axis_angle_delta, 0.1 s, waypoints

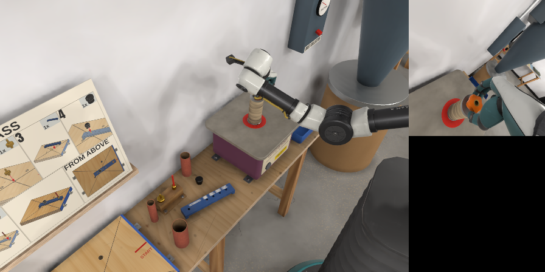R 606 -246 337, 1 1 -100, 12 -99 -1, 33, tips 15 23 124, 24 71 125, 6 70 124, -10 40 62, -21 39 56. Base. Camera 242 673 1099, 39 -58 -72, -84 -54 -2

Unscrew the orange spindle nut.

position: 0.0 -0.1 0.1; rotation: -0.01 -0.01 1.00 40.4; gripper: 1.9; thumb: 0.3 3.2 -1.0; index: -0.2 -1.8 -0.5; middle: 0.0 -1.5 -0.5; ring: 0.0 0.0 -0.4; little: 0.1 0.0 -0.1
base: 0.0 0.0 0.0
